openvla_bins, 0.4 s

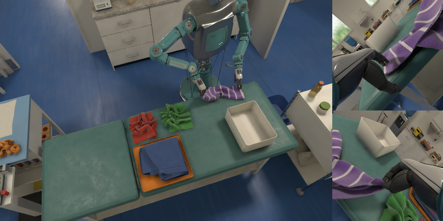R 267 -135 1734, 7 54 84, 51 70 -50, 1, tips 14 41 123, 21 56 125, 3 58 126. L 604 -219 1929, 9 75 66, -7 -65 75, 80, tips 15 1 124, 21 -94 125, 4 -94 125. Base. Camera 2253, -7 -54 -84

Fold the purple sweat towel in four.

128 128 128 128 128 128 1 128 128 128 128 128 128 128 128 128 128 130 131 128 128 128 212 128 128 128 128 128 128 128 128 128 128 128 128
